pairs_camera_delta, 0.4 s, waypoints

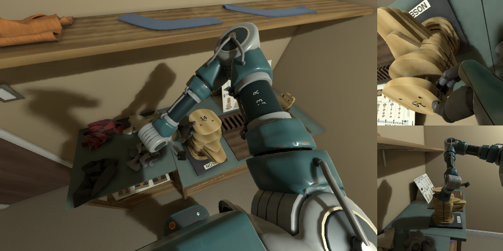R 21 2 564, 67 -54 51, -12 60 79, 11, tips 13 33 124, 23 58 125, 6 59 125, -10 43 56, -22 42 51. Base. Head -20 53. Camera 720, 0 -60 -80

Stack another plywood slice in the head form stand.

position x=+0 y=+4 z=+4 rotation rx=-1.9 ry=-8.2 rz=+6.1 grip=-11 thumb thumb_x=+3 thumb_y=+13 thumb_z=-4 index index_x=-1 index_y=-7 index_z=-3 middle middle_x=+0 middle_y=-6 middle_z=-3 ring ring_x=+0 ring_y=+0 ring_z=+0 little little_x=+1 little_y=+0 little_z=+0 | base forward=+0 left=+0 turn_left=+0.0 | head pan=+0.1 tilt=-0.1
